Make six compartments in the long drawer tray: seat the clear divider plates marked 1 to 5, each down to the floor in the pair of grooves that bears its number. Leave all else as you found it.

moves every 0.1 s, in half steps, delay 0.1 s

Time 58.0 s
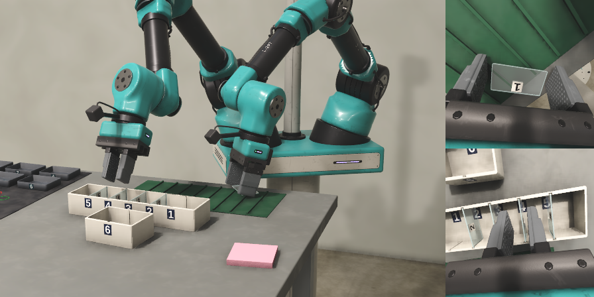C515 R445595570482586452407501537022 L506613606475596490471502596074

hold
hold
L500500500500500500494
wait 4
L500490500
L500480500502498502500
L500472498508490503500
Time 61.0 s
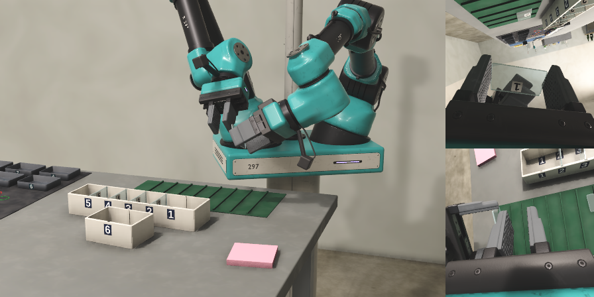C515 R499573596490561421407524529022 L506583592415551516461461416069

R528488513494500499500
hold
R504498502
hold
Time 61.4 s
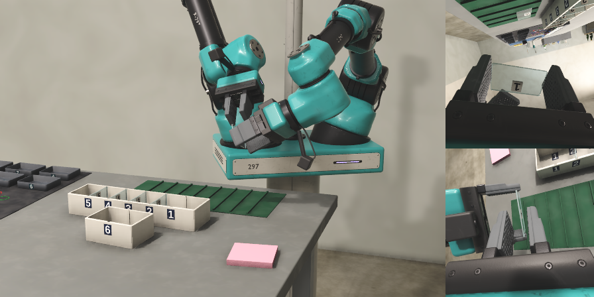C515 R506570600492556418408527528022 L506583592415551516461461416069

R500500500
hold
hold
R501506494
R501510488500498498500
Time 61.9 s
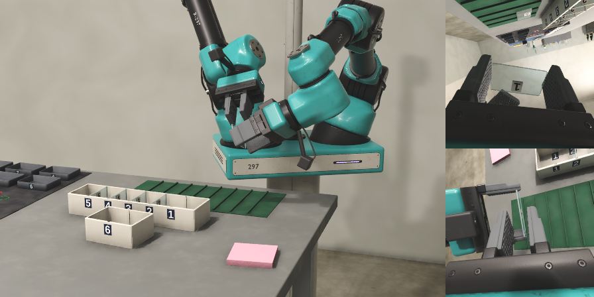C515 R506570599492556418408527528022 L506583592415551516461461416069

R500516482
R498516480
R500514482
R500510486
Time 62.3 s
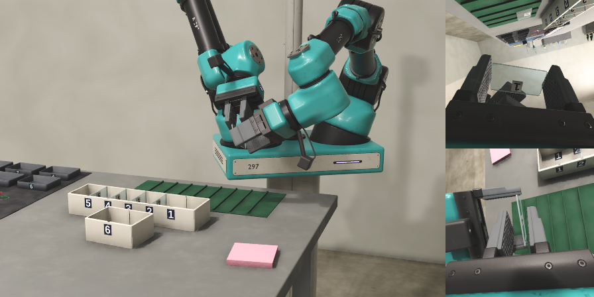C515 R506574595493557418408528527022 L506583592415551516461461417069

R499508492
hold
R500500500
R502498500500498500478
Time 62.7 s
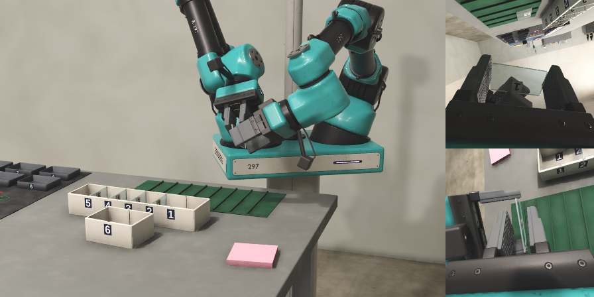C515 R505575594493556418408528527022 L506583592415551516461461417069

hold
hold
hold
R500500500
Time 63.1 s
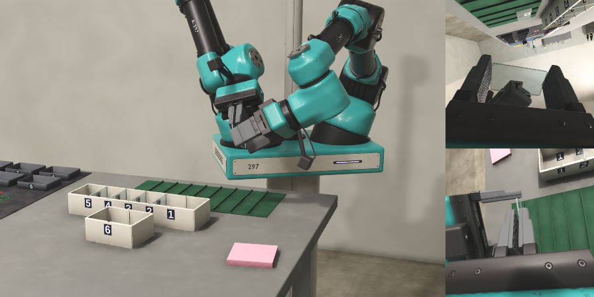C515 R506575594493557418408528526002 L506583592415551516461461416069

hold
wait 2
L498500500500500500510
hold
hold
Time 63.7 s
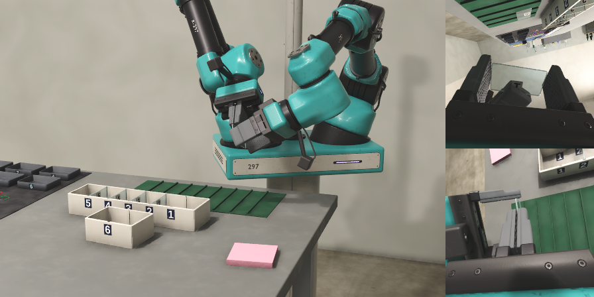C515 R506575594493557418408527526001 L506583592415550516461461416074

hold
R493504493502502500500 L506500497500500500505
R481510476508502501500 L515500494
R469518457517502504500 L527500489500498500500
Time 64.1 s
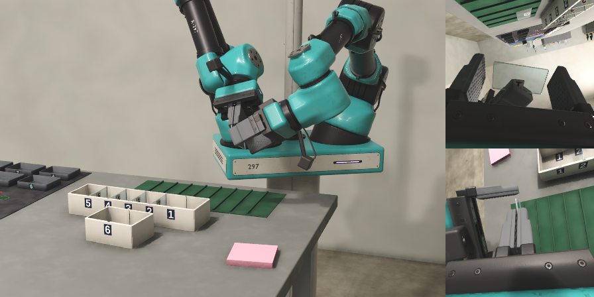C515 R505575593493558419408527527001 L507583592415550516461461416084

R455526441523502505500 L537498486
R448530434525502507500 L542498483500496500500
R448530432525502507500 L544500481500494500500
R450528435523502507500 L546500480500494500500
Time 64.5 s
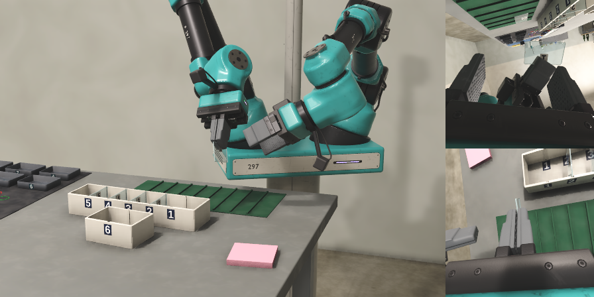C515 R495581580489570429407518532001 L515583589415550514463461416084

R452528439523502507500 L548500480500494498500
R455526441523502507500 L548498478500492498500
R457524443523504507500 L546500478500492500500
R460522448521504506500 L544502481500494500500
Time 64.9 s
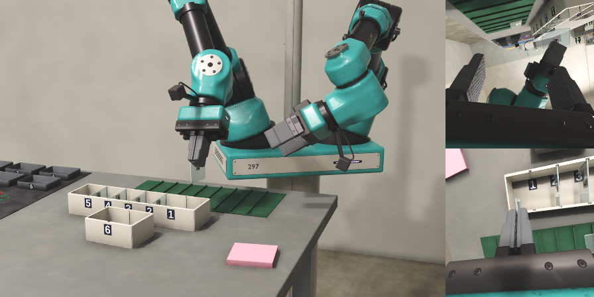C515 R484587566485580442407508536001 L525583584415551509467461414084

R467520456517502506500 L536500484500496500500
R474516465513502505500 L527500489500496500500
R485508478508500503500 L517502494
R493504489506500503500 L508500497500498500500
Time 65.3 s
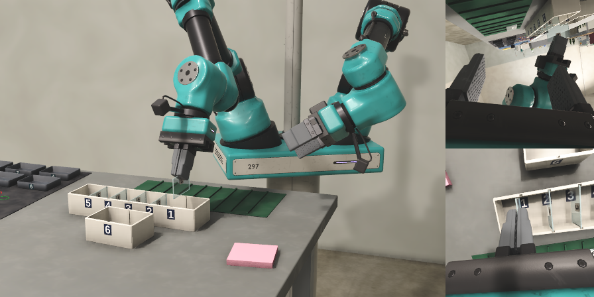C515 R477591558482586452407502538001 L532583581414551506470461413084

hold
hold
L500500500
hold
hold
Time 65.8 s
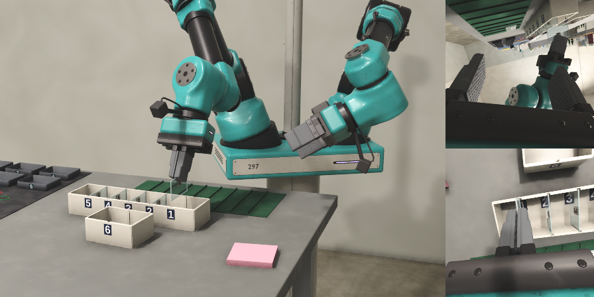C515 R477591557481587454407500538001 L532583580414551506471461412084

R500504500498500500500
R500508502
R500510502
R500508502
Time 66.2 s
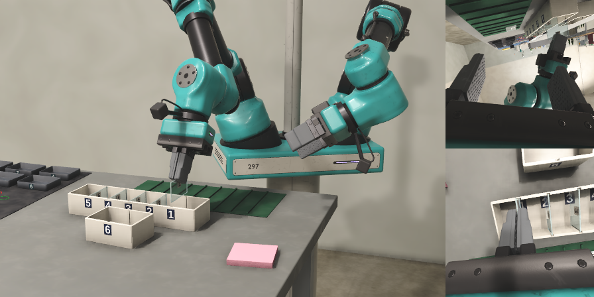C515 R477592557481586453407500538001 L532583580414551506471461412084

R500510502
R500510500
R500512500
R500512500
